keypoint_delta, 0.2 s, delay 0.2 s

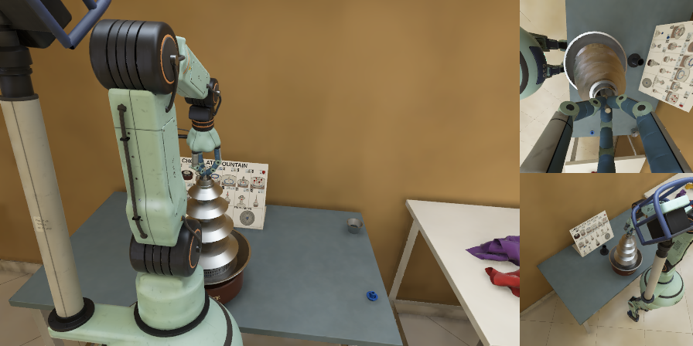R -149 450 853, -3 99 14, 49 -10 87, 1, tips 0 -8 146, 8 5 146, -8 5 146. Base. Camera 913, 2 47 88, 100 -4 0

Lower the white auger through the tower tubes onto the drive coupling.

R500502500491501486508498513t499518489i476485481m527488480 B500500500
